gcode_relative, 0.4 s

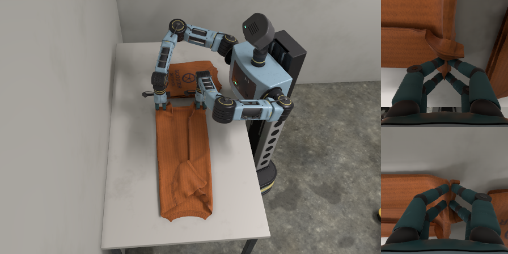R 481 -196 65, 0 0 -100, -37 -93 0, 1, tips 18 2 130, 19 19 130, -19 16 130, -19 -2 130. L 281 -117 65, 0 0 -100, -37 -93 0, 2, tips 19 12 130, 19 -6 130, -19 -9 132, -19 8 132. Base. Camera 914 947 1492, -29 -53 -79, -89 45 3

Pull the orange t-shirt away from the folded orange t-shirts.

T1 G91 G1 X11.4 Y29.4 Z43.8 A0.0 B0.0 C0.0 S0.0
T2 G91 G1 X11.4 Y29.6 Z43.2 A0.0 B0.0 C0.0 S0.0
